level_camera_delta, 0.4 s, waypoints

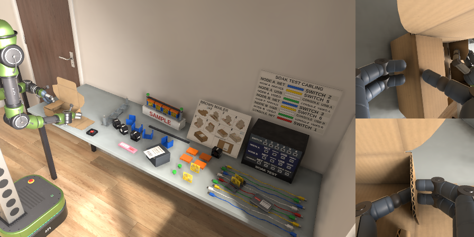R -698 1115 1723, 30 47 83, 94 3 -35, 0, tips 0 -6 128, 12 8 130, -12 8 130. L -911 1073 1805, 70 71 2, 60 -58 -55, 22, tips 0 19 128, 12 -20 130, -12 -20 130. Base. Camera 1143, 4 54 84, 100 -7 0

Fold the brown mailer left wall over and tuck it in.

R498505498504500498500t500513489i500488493m500488493 L505542494517480549503t500504503i500500500m500500500 B500500500
